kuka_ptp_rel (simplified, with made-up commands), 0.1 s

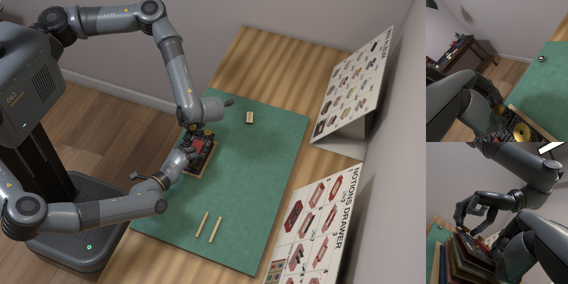R joints 71 41 -93 77 -129 -34 -149, 570 111 91, 27 76 -59, 20 55 81, 0, tips 23 44 80, 23 36 118, 6 44 75, -13 41 66. L joints 85 50 -90 86 114 -107 -152, 532 214 95, 0 1 -100, 92 -39 0, 26, tips 16 -26 123, 25 -68 125, 6 -68 124, -13 -42 58. Torso joints 637. Base. Camera 921 -566 1205, -22 55 -81, 93 38 0

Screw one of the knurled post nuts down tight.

R: GRIP(0.5)
L: PTP_REL {A1 -0.04, A2 0.09, A3 0.00, A4 0.01, A5 -0.06, A6 -0.01, A7 -0.08}
L: GRIP(27.7)
L: SET_ring({ring_x 0.1, ring_y 0.1, ring_z 1.2})
